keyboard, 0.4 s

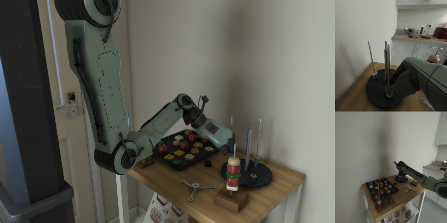R 235 485 975, 43 84 34, 62 0 -78, 0, tips 19 45 149, 22 64 151, 8 54 76, -14 52 67. Base. Camera 584, 0 32 95, 100 1 0

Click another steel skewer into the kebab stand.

> d2 f1
